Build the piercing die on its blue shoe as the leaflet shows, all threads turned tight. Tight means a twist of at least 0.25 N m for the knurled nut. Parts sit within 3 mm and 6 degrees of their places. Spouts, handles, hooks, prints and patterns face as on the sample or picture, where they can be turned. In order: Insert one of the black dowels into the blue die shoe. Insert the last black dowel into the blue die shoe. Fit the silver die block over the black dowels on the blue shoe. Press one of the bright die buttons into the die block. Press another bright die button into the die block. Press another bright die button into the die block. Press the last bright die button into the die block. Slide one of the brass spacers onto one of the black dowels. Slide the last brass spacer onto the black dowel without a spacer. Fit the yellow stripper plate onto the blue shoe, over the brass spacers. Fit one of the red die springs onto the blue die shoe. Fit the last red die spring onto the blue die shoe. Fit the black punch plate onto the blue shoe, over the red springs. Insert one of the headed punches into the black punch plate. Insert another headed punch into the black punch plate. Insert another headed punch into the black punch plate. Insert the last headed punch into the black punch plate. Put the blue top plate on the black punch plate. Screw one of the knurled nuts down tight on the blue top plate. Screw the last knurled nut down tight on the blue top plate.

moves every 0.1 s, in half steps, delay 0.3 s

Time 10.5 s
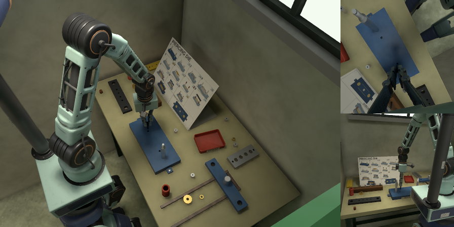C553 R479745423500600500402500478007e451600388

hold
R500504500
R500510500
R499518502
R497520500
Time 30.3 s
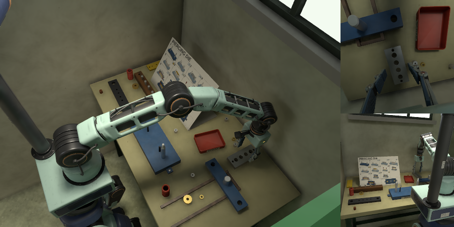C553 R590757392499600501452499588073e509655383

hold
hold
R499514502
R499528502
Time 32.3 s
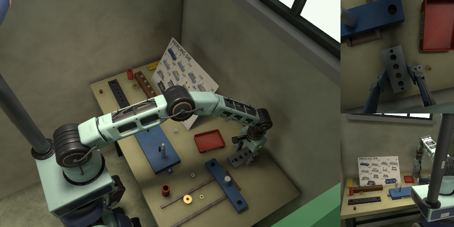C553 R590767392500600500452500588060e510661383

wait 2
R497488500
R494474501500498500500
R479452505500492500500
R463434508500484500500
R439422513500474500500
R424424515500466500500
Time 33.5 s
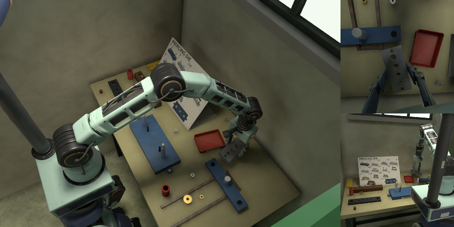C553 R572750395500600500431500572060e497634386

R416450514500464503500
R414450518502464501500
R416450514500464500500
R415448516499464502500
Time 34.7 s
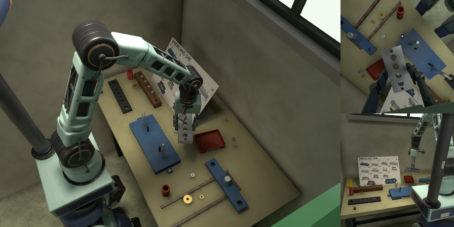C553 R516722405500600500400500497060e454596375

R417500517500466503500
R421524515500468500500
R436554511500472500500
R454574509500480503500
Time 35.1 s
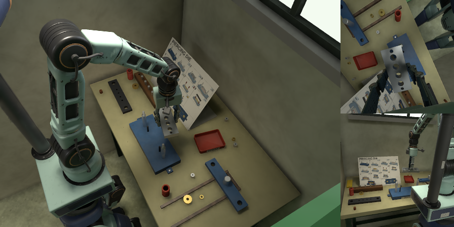C553 R497719408500600500405500469060e442592369

R474576506500490503500
R490562503500496500500
R497540500
R498526499
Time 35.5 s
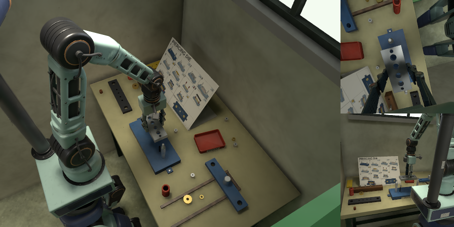C553 R486735410500600500411500455060e447594375

R498514499
R498504499
R498498499
R500496500
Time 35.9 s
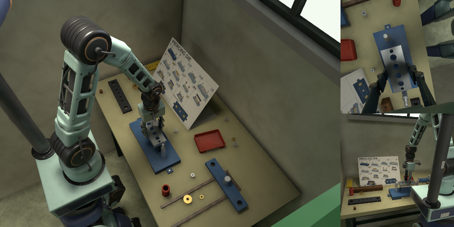C553 R486744410500600500411500454060e453597380

R500494500
hold
hold
hold
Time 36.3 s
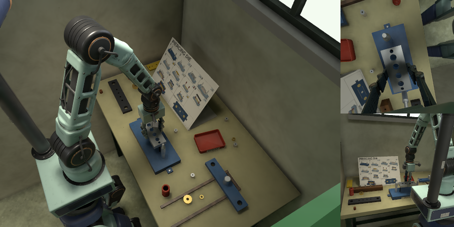C553 R486745410500600500411500454060e454598381

R498498499
R500504497
R500506497499500502500
R500504500
R500504500
R498504499
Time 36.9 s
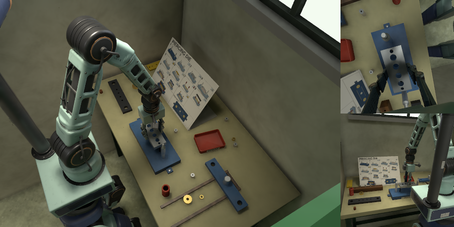C553 R486747410499600500411499454060e456599382

R498504499
R498504499
R498502499
hold
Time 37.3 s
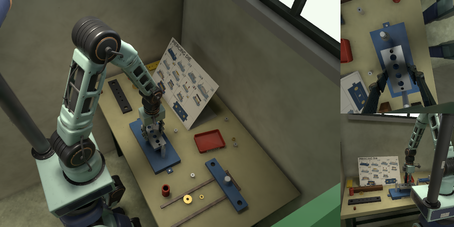C553 R486749410499600500411499454060e458600384

hold
hold
R500498500
R500506500
R497510500
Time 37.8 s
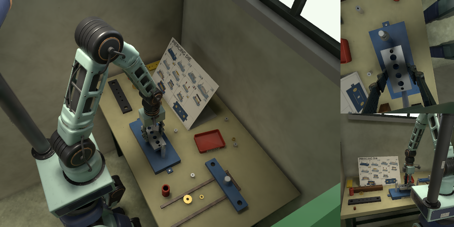C553 R486751410499600500411499454060e458601385

R498510499
R498506499
R498502499
R498498499
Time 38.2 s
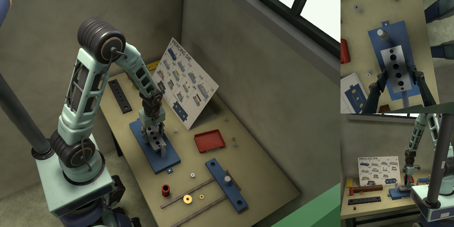C553 R486753410499600500411499454060e461602387

hold
hold
R500502500
R498510499
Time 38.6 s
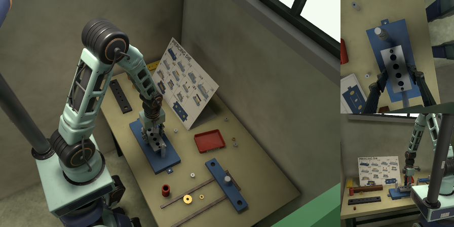C553 R486755410499600500411499454060e462603387

R498510499
R498504499
hold
R500498500
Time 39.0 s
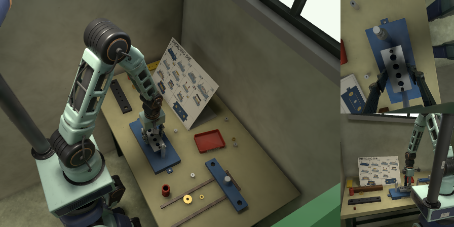C553 R486757410499600500411499454060e464605388

hold
hold
R498498499
R498504499
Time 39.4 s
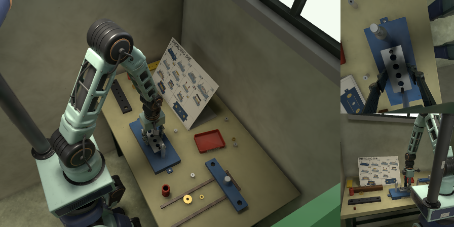C553 R486758410499600500411499454060e464605389

R498506499
R498504499
R498506499
hold
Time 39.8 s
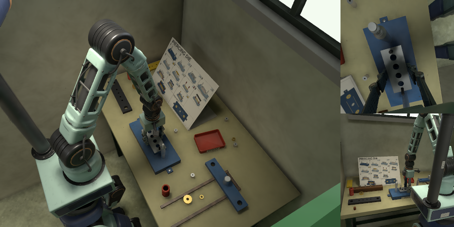C553 R486759410499600500411500454060e465606390

hold
R500500500
R498502499500500500510
R498500499
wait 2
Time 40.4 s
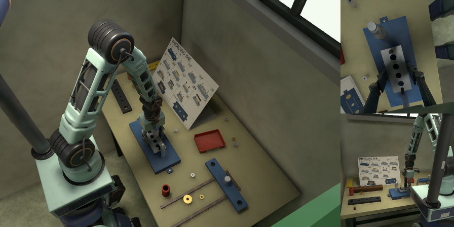C553 R486759410500600500411500454060e465606390

hold
hold
R500488500
R502474501
R502458501
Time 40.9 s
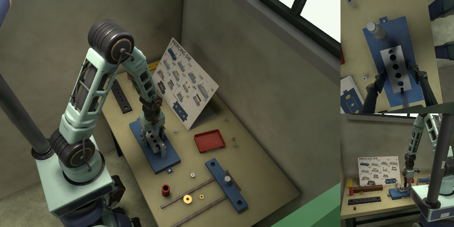C553 R485759410500600500411500454070e465606390

R509448504e461472475
R530444516
R551450531499500502460
R568472538499500502460
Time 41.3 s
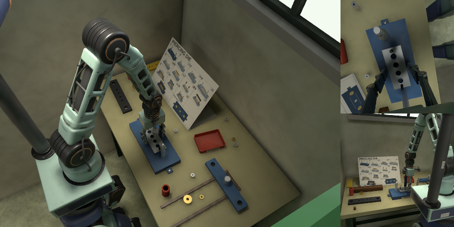C553 R486752410500600500411500454070e459601385

R578492543500498500460
R578512543
R572526541
R552538530
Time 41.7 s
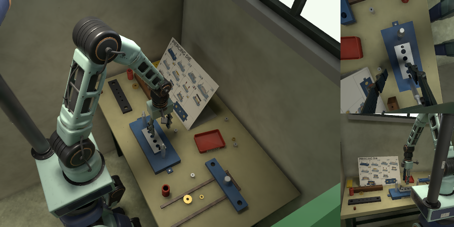C553 R498744417499600500411499454056e461602386

R533542519
R516538509
R507530505
R502520501
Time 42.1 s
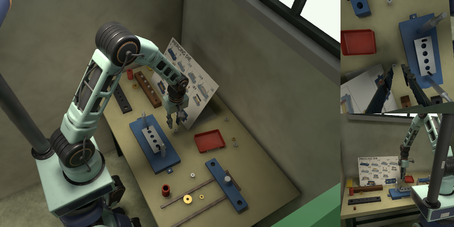C553 R511750425498600499411498454030e472611392

R500510500
R498506499
R499504502
hold
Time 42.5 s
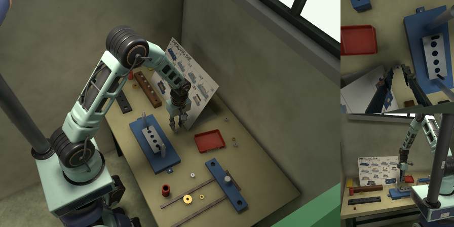C553 R513756426499600500411499454030e474614394

hold
hold
R500510500
R500522500
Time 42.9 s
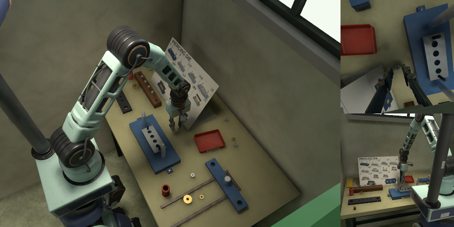C553 R513757426499600500411499454030e474614395

R500530500
R500530500500502500500
R500522500
R498514499
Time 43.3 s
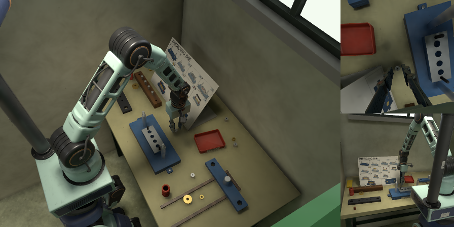C553 R513761426499600500411499454030e476617396

R500508500
R500504500
R500502500
R500500500500500500470
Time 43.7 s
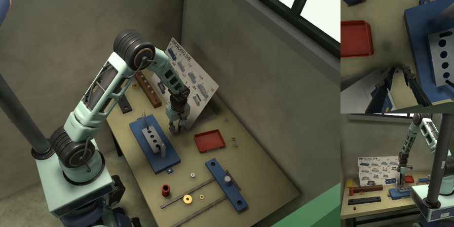C553 R513764426499600500411499454030e478619398

R500500500
hold
hold
hold
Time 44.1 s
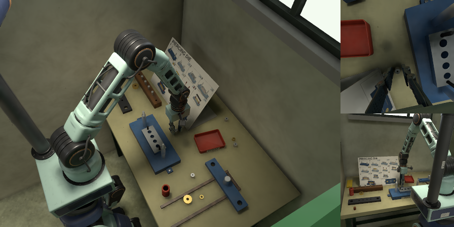C553 R513765426499600500411499454022e478619398

hold
hold
hold
R498488499
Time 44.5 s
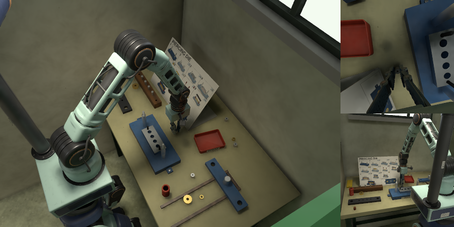C553 R513765426499600500411499454016e478619398

R496474499
R482458497
R466448493
R443444487
R424444483
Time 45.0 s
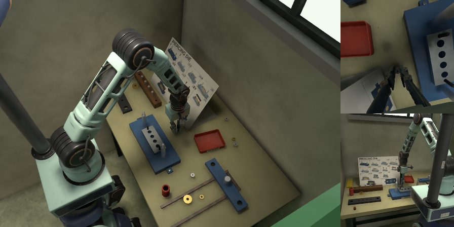C553 R512761426500600500411500454016e475615395

R413450481
R412460479
R421474481
R436490487
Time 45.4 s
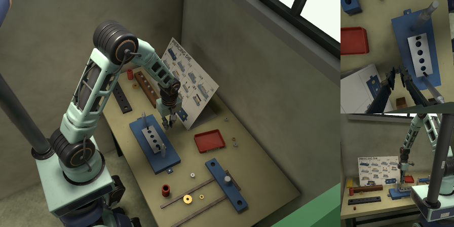C553 R498749423500600500411500454016e461603389

R461510492
R481522496
R493520500
R497512500
